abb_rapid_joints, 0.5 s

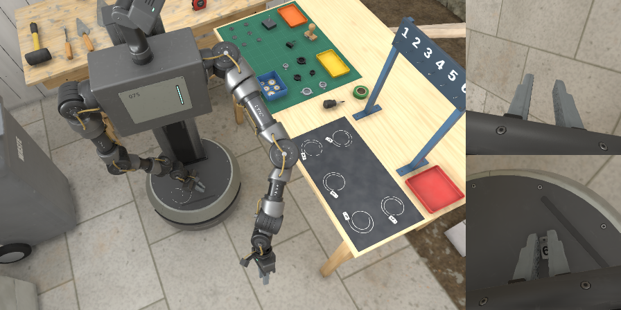R joints 3 5 -98 53 17 -23 -151, 139 37 297, 24 43 -87, 87 -49 -1, 12. L joints 65 19 -101 56 -29 -19 -145, 708 182 570, 52 -15 -84, -85 -15 -50, 26. Torso joints 599. Camera 907 96 1916, -49 8 -87, 29 96 -7
T_ROB_R: MoveAbsJ [3.3,5.0,-98.4,53.3,16.5,-22.9,-151.3], vmax, fine, tool0;
T_ROB_R: g_MoveTo 11.9;
T_ROB_L: MoveAbsJ [65.4,19.3,-101.3,56.2,-28.6,-18.8,-144.8], vmax, fine, tool0;
T_ROB_L: g_MoveTo 26.1;
Set_torso [599.1];

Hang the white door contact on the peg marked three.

T_ROB_R: MoveAbsJ [3.5,5.7,-98.6,55.2,16.7,-24.1,-151.5], vmax, fine, tool0;
T_ROB_R: g_MoveTo 0.0;
T_ROB_L: MoveAbsJ [65.8,19.7,-101.2,57.0,-29.2,-19.1,-144.5], vmax, fine, tool0;
Set_torso [652.6];
